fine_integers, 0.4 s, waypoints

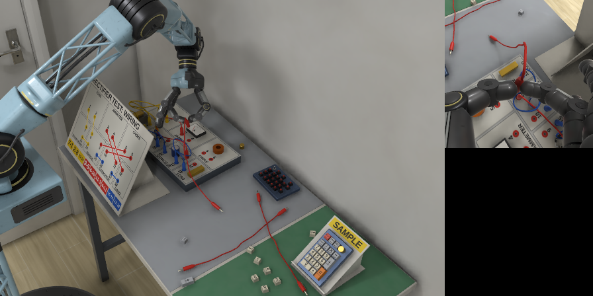R 667 -5 192, -45 -54 -71, -77 64 1, 3, tips 0 -14 157, 30 93 177, 0 12 163, -30 93 177. Base. Camera -204 -1207 1358, 49 58 -65, 76 -64 1
66699,-527,19184,10299,-21720,4128,271,0,-1449,15738,3034,9296,17651,0,1152,16262,-3035,9318,17687,0,0,0

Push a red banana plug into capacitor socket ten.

66026,5552,12601,10937,-19739,3946,0,0,-536,15140,3034,9403,17647,0,-649,15011,-3034,9364,17667,1,-1,1
